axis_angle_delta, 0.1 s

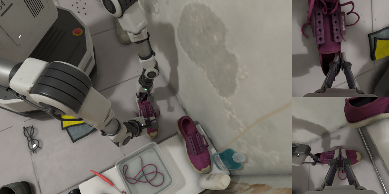R 640 -112 146, 42 61 -67, 54 -76 -36, 2. L 541 2 61, -12 -32 -94, -85 -46 26, 4. Camera 648 -360 947, -8 40 -91, 95 32 5

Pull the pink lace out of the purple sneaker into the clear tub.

right position: 0.2 -0.4 1.2; rotation: 0.83 0.12 0.54 0.4; gripper: 0.0
left position: 0.0 0.0 -0.2; rotation: 0.39 0.90 0.18 0.2; gripper: 0.0
